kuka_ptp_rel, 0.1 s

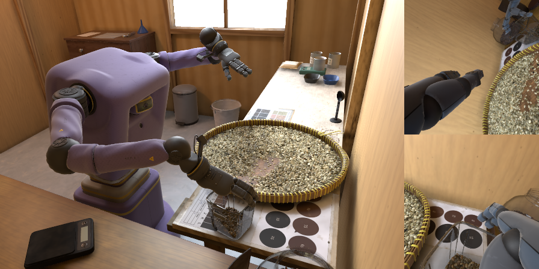R joints 98 54 -80 79 78 -50 50, 722 -329 113, 10 43 -90, 97 -24 0, 83, tips 17 -31 90, 26 113 92, 7 113 92. L joints 107 38 -62 114 58 -82 25, 598 123 283, 43 12 -90, -72 65 -26, 42, tips 63 -75 73, 26 -132 82, 7 -132 82. Torso joints 171. Camera 932 -944 649, -37 80 -48, 92 40 -5

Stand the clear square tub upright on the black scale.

R: PTP_REL {A1 0.74, A2 -0.65, A3 -0.69, A4 -0.11, A5 -1.89, A6 -1.32, A7 0.68}
L: GRIP(41.3)
